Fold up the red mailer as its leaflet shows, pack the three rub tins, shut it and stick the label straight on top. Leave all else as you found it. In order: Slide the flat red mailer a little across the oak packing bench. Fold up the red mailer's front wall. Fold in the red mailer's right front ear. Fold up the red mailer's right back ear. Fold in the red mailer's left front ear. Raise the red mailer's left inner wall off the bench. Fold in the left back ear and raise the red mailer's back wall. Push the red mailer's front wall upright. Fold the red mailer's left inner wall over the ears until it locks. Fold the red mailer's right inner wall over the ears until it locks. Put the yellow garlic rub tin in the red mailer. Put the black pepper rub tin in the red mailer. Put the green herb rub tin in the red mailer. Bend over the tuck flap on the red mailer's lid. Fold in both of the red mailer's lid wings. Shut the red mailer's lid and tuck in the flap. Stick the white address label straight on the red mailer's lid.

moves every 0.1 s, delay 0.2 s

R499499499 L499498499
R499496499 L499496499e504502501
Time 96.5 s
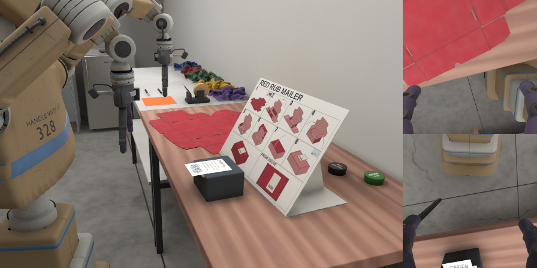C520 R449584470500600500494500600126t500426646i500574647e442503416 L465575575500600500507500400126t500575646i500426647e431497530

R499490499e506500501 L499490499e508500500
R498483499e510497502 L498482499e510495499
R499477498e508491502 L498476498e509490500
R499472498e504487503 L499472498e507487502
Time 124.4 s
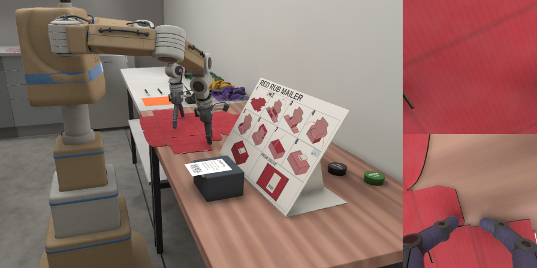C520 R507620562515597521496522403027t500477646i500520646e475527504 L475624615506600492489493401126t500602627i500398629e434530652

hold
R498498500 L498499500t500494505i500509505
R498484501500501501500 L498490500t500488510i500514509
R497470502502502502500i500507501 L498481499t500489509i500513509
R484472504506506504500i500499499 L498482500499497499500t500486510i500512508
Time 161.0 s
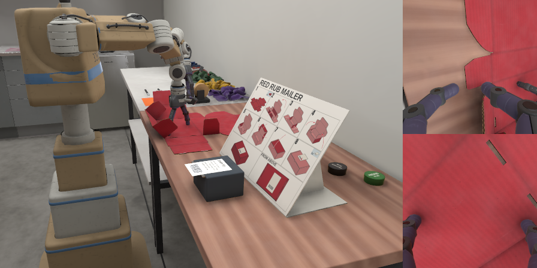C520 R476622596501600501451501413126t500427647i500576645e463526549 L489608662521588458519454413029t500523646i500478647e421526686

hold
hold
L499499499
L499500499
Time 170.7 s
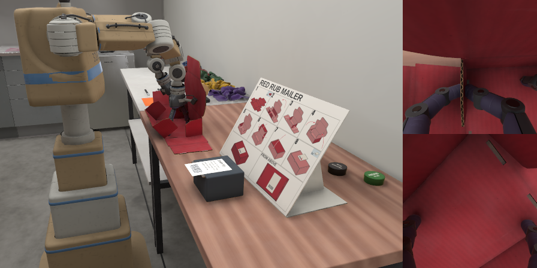C520 R476622596501600501451501413126t500427647i500576645e463526550 L476614634544589512526500403000t500499642i500486644e430523668

R494470497t500480488i500519490
R493464497t500469480i500533482
R493464497t500476483i500527483
R494465496500501501500i500515489
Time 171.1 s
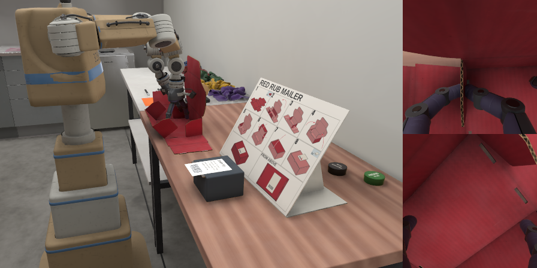C520 R474611595500600500451500413126t500410636i500587640e464518547 L476614634543589512526500403000t500499642i500486644e430522668

R495469490503504502500
R496473482507506504500
R498481473510509506500
R500489467511511508500
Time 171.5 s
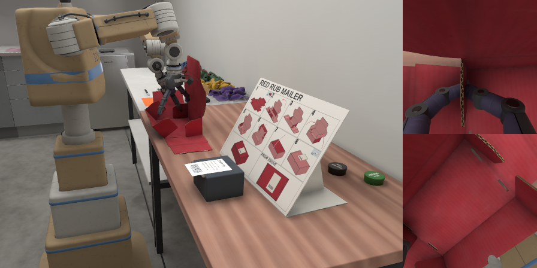C520 R472598591498600506446504416126t500398627i500602629e468510537 L476614634543589512526500403000t500499642i500486644e430522668

R500494464512512509500
R500497464513512508500
R500498464513513508500
R500498465512512508500
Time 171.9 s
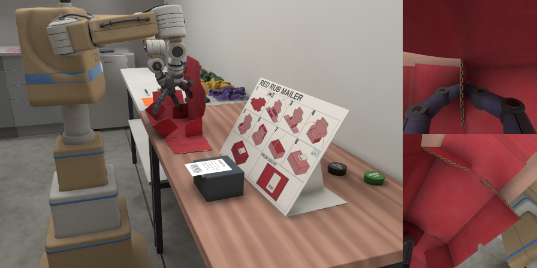C520 R472595577490596525432512428126t500398627i500602629e474514508 L476614634543589512526500403000t500499642i500486644e430522668

R501500466512512508500
R502504467513512508500
R502514473513512508500
R503523481513512508500
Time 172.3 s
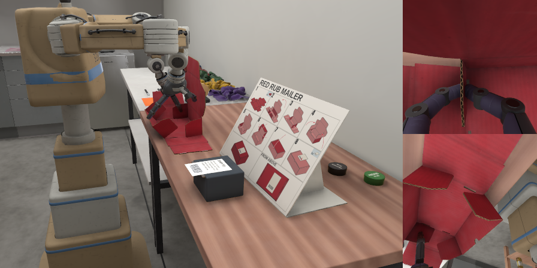C520 R472595563486588545418515445126t500398627i500602629e469522480 L476614634543589512526500404000t500499642i500486644e430522668

R505529490513512508500e483526475
R506531498512512507500e487523485
R509530505511512506500
R512527510510510505500
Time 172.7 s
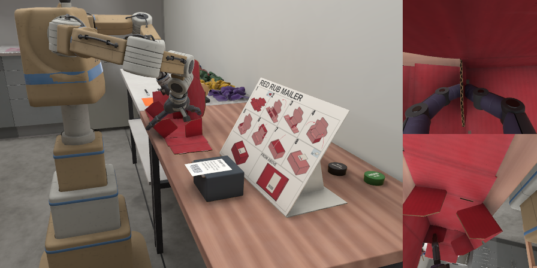C520 R475607558486576563408514463126t500398627i500602629e461533467 L476614634543589512526500404000t500499642i500486644e430522668

R515521517506506503500
R516515521
R511507515
R503501506
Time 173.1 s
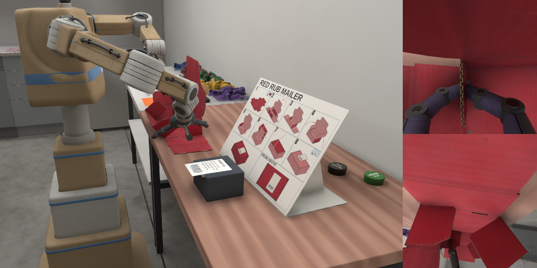C520 R481617564488569571404511473126t500398627i500602629e462541472 L476614634543589512526500404000t500499642i500486644e430523668

hold
hold
hold
hold
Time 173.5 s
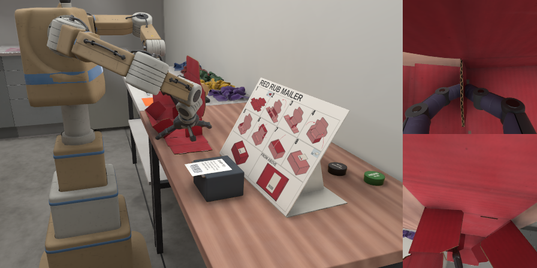C520 R482617565489569571404512473126t500398627i500602629e463541474 L476614634543589512526500404000t500499642i500486644e430522668

R499498502
R499499503
R499499502
hold
hold
